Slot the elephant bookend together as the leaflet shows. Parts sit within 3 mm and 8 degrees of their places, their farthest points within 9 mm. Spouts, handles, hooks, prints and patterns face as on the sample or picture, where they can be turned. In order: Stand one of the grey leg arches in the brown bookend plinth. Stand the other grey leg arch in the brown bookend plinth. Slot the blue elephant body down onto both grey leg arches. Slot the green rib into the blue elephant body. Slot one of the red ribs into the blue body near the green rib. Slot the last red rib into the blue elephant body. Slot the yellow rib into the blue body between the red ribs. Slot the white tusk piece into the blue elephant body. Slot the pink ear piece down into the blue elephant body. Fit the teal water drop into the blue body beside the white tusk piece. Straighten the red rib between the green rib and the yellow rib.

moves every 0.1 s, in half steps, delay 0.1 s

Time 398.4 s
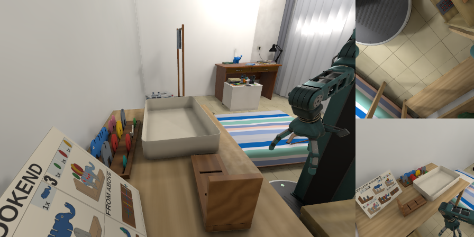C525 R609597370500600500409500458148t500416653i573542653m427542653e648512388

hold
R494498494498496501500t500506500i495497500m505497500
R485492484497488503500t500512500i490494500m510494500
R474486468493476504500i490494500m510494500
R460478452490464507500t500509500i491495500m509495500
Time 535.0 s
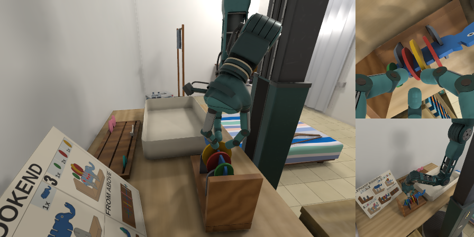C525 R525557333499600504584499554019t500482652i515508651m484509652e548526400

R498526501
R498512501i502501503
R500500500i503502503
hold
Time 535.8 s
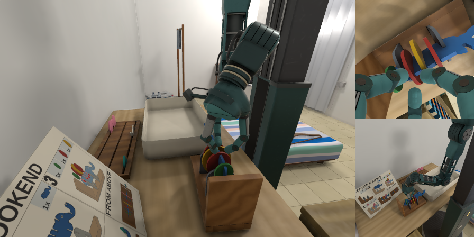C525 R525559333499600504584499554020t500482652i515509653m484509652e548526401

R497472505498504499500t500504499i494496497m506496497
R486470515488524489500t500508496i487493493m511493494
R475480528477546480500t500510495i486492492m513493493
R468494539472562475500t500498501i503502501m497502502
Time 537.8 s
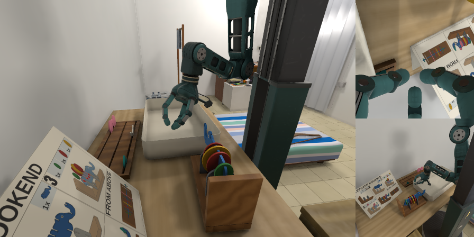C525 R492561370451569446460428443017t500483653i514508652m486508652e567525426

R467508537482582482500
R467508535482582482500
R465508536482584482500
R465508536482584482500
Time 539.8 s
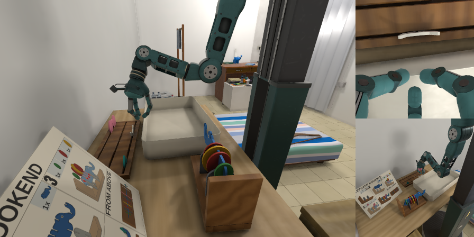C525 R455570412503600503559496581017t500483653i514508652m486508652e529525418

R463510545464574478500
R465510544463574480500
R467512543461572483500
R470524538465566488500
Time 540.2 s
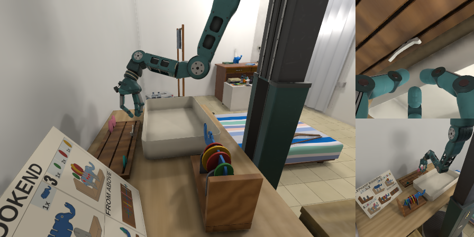C525 R448573420511595470592501538017t500483653i514508652m486508652e521522425

R476538532472556492500
R487542519484534496500
R495538506494512500500
R500522500500502500500
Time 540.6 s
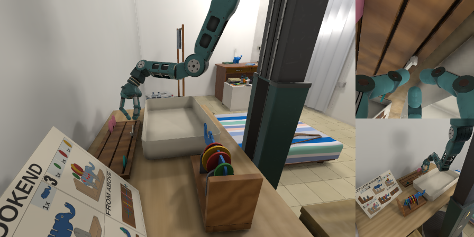C525 R444580424505589454599501512017t500483653i514508652m486508652e520521428

R500508500
hold
hold
R503512495
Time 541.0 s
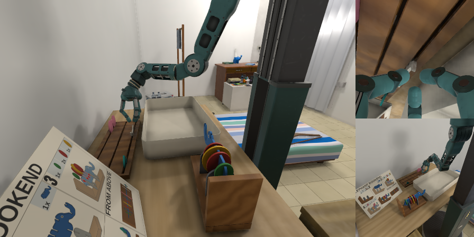C525 R444582424505589455599500511017t500483653i514508652m486508652e520521428

R505526488501498502500
R505536484
R502538480
R500536481
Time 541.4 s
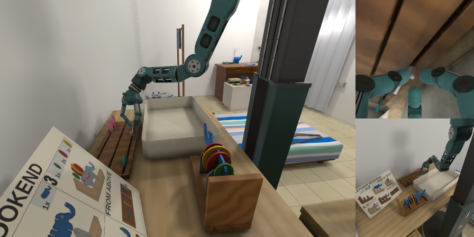C525 R445588421505589455599501512017t500483653i514508652m486508652e520521427

R502530485
R502516493
R501504498
hold
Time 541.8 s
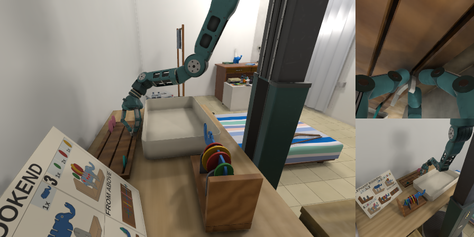C525 R445592419505589455599501512016t500483653i513508651m486508652e520521426

Ri502501501
hold
R499502498i503501502
R499504498
Ri503502502
Ri504502502
hold
Ri505503503
Rt500503500i501501502m502499500
Rt500505500i498499501m504498500
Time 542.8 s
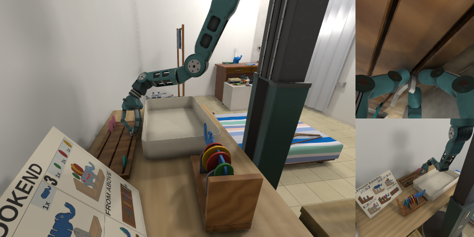C525 R445592419504589455599501512015t500483653i513507652m486508652e520521426

Rt500505500i497498501
Rt500501500i497498501m504498500
Ri497498500m504498500
Rt500506497i495497497m506497497
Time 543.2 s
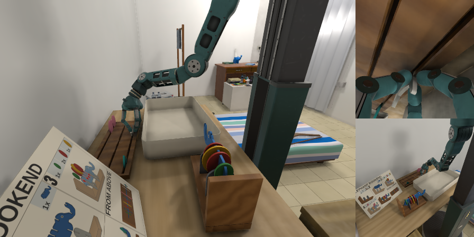C525 R445592419504589455599501512008t500486653i509505652m489506653e520521426

Rt500516492i486492490m516491490
Rt500523487i479488483m522487483
Rt500519490i484490488m515491489
Ri485491489
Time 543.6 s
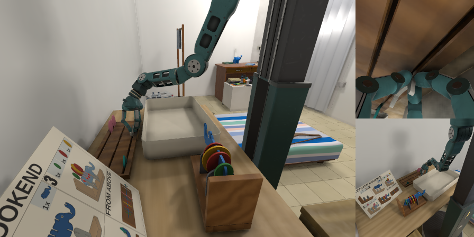C525 R445593419505589455599501512002t500487652i507504650m494504650e520521426

Ri486491490m513492491
Ri486491490m513492491
hold
R500498500i486490490m512491491
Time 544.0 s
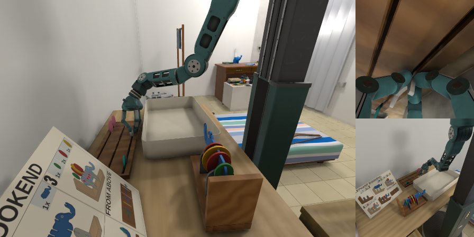C525 R445593419504589455599501512002t500487652i507504650m494504650e520521426

R500492500i486490490m512491491
R500484500i486490490m512491491
R502476499i486490490m512491491
R502472499i486490490m512491491
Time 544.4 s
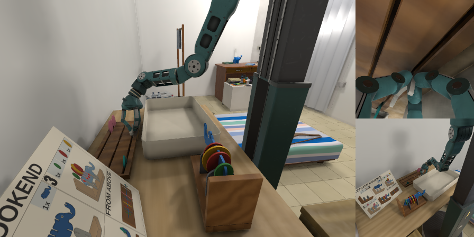C525 R445590419504589455599501512002t500487652i507504650m494504650e521522426

R501480502t500519489i486489490m512491491
Ri487489490m511491491
R498498501i487489490m511491491
Ri487489490m511490492
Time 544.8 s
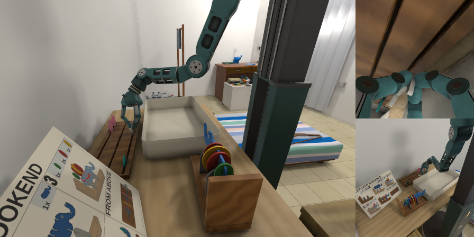C525 R445587419505589455599501512002t500487652i507504650m493504650e521522426

Ri487489490m511490492
Ri487489490m511490492
R500492500i487488490m511490492
R500476500i487488490m511490492
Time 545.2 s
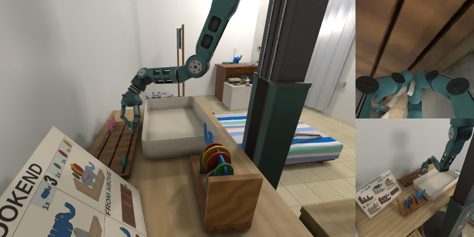C525 R445586419505589455599501512002t500487652i507504650m493504650e521522426

R507456496500496500500i487488490m511490492
R517438486500490500500i487488490m510490492
R535434472500478500500i488488490m510490492
R557440455500464500500t500521488i485486488m513488490
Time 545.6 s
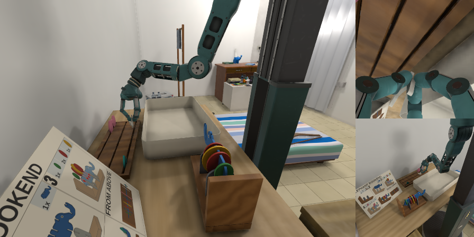C525 R451573415509589456597502523002t500487652i507504650m493504650e524523424

R575456444498454499500t500524485i482485485m515486487
R582468439498448499500t500526483i480483482m518485485
R583474437498446499500i480484483m517485486
R584476434498446499500t500525484i481484483m517485485
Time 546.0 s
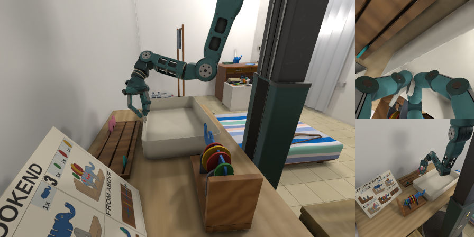C525 R466567404523589461585502553001t500488652i506504650m494504650e531525420

R584476434498448499500i481484483m517485486
R584476434500448500500i481484483m517485486
R584476434500446500500i481484483m517485486
R584476434498446499500i481483483m516485486
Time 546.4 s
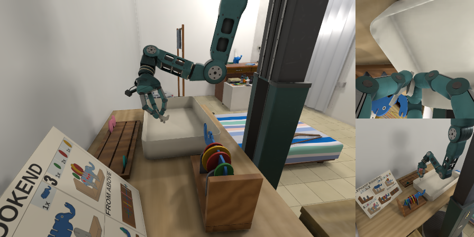C525 R487561389536590475554502584001t500488652i506504650m494504650e538527416

R584476434498446499500i481483483m516485486
R584476434498448499500i481483484m516485487
R584478434498448499500i482483484m516485487
R586482434498448499500i482483484m516485487
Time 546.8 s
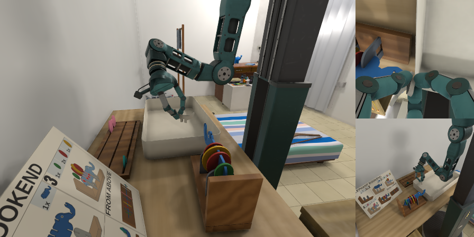C525 R503556377543590488523502597001t500488652i506504650m494504650e543527414

R576500441498452499500i482483484m516485487
R561528452499462496500i482483484m515485487
R539546469499476496500i482483484m515485487
R519546486498490499500i482483484m515485487
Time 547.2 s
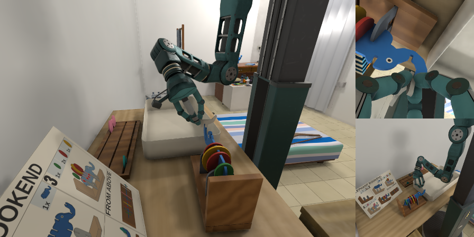C525 R516562367545589501494502600001t500488652i506504650m494504650e546528413

R505532496t500526483i482483484m515485487
Rt500521488i489486490m508488493
Rt500520488i490487491m506489494
Ri490487491m506489494
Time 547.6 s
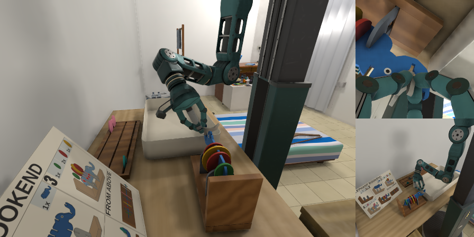C525 R517564367545589500494503600002t500488652i507504650m493504650e547528414

Rt500522487i490487491m506489494
Rt500522486i490487491m506489494
R498502501498498499500i490486491m506489494
R498504501497498497500i490486491m506489494
R498504501495498497500t500521487i490486491m506489494
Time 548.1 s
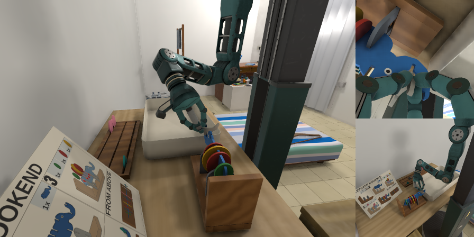C525 R517565367546589499493504600002t500488652i507504650m493504650e547528414

R498504501495496497500i490486491m506489494
R500502500495496497500i490486491m506489494
R500504500i490486491m506489495
R500508500499500498500t500522487i491486491m506488495
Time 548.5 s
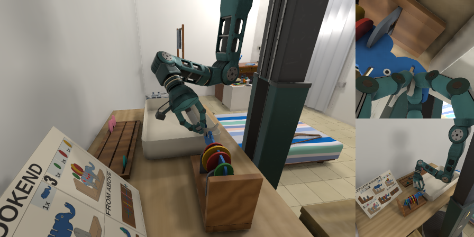C525 R516565367548588497491508599002t500488652i507504650m493504650e546528414

R500512500i491486491m505489495
R498514501i491486491m506488494
R500518500i491486491m506488494
R500518500i491486491m506489494
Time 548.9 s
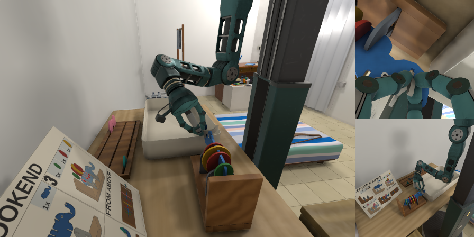C525 R516568367548587497491508599002t500488652i507504650m493504650e546528414

R500516500i490485490m507488493
Rt500524485i487484488m510486492
R501506498t500526483i484483486m513485490
Ri483482485m514484489
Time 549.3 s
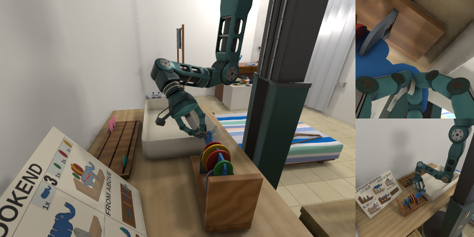C525 R516570368549587497491508599002t500488652i507504650m493504650e546528414

Ri484482485m514484489
Ri484482485m513484488
Rt500514493i491491494m507492495
Rt500501500i499500500m501500500
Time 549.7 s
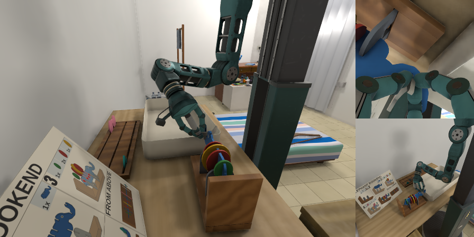C525 R516570368549587498491508599002t500488652i506504650m493504650e546528414

Rt500499500i501500500m499500500
Rt500499500i501501500m498501500
Rt500499499i502501500m498501500
Rt500499499i502501500m498501500
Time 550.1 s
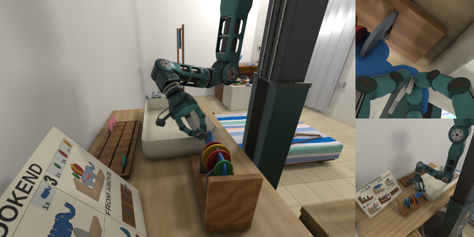C525 R516570367548587497491508599006t500485653i508505650m491505650e546528414

Rt500499499m498501500
Rm498501500
R496496499m497501501
R485488498
R480478498t500501500
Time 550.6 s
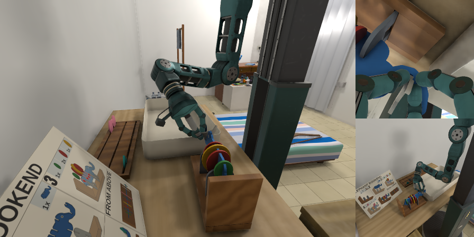C525 R515569367548587497491508599010t500484652i509505650m489506650e545527413

R485470500m501500500
R494474500
R498486501
hold
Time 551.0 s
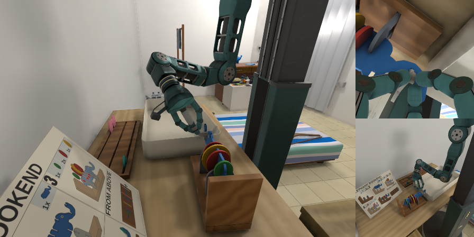C525 R513565367548588497491508599009t500485652i509505650m490506650e543527412

Ri501501500m499501500
hold
R502494499500498500500t500504501i499500502m501500502
R502482499499496502500i500500502m501500502
R508480500496492507500t500504501i499499502
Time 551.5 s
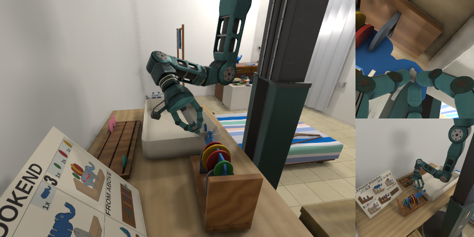C525 R513563367548588498490508599008t500487653i510506652m489506652e543527412

R516488499494482514500t500506499i496498500m504498500
R523496501491476517500t500506499m504498500
R525498501491474519500t500506500i500500499m504498500
R525500501491474519500t500504500i502501500m504497500
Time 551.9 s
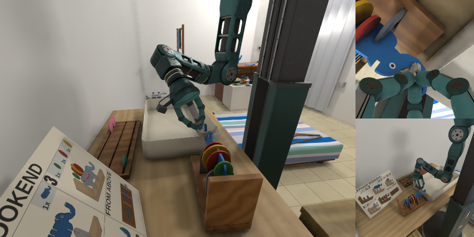C525 R517561367539592499476511597001t500492653i508505653m492505653e548528414

R525500501491474519500t500505497i493496496m507496496
R525500501491474517500t500514492i480489489m518490488
R523500501491474517500t500516490i478487486m521488485
R521502500493478517500t500509495i488493494m512493493
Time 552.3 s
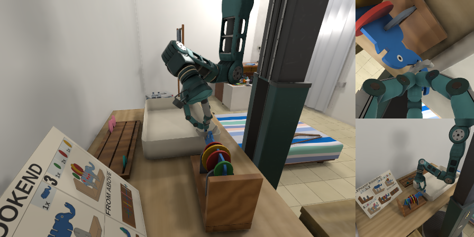C525 R522562367525597499456512589000t500494653i506504652m494504652e553528418

R515508500493484512500t500503498i496498498m504498498
R509514501495490506500m503498498
R502516501499496502500t500503498i496498498
R501518502
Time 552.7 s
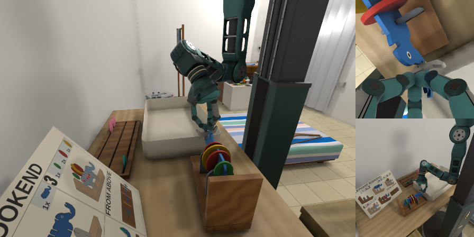C525 R524564367517598497446512583000t500492653i507504652m493504653e557527420

R501518504
R501518504
R501520502
R502524501t500503498
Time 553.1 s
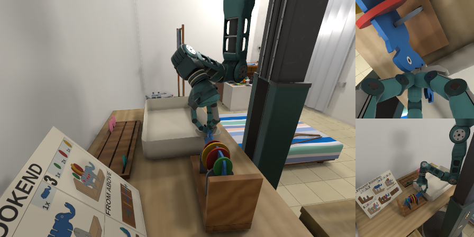C525 R524567368517599497446512583000t500492653i505503651m492504653e557527421

R504528501i498499500
R502528501
R505532503i499500500
R506532505t500503498
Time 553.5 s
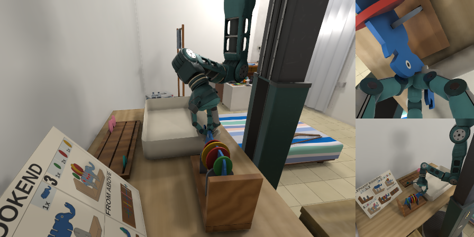C525 R524569368516599497446512583000t500491653i504502649m492505653e559527421

R505526503m505497497
Ri501501502
Rm504497497
R504514501
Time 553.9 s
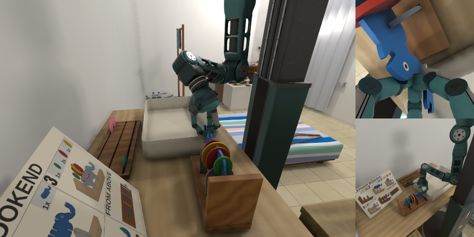C525 R524571368516599497446512583000t500491652i503502648m492505653e559527422

R503506497t500503499
R503502495
Rt500502498i501501501
Rt500502498
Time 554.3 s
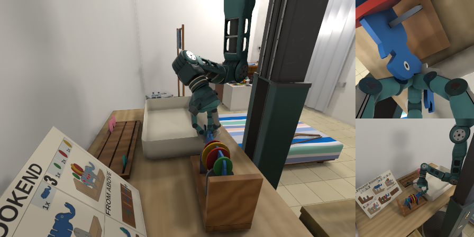C525 R524570368517599497446511583000t500491652i504503649m491505653e558527421

hold
hold
R501498504493502498500
R502492508489502497500
R502492506491502499500
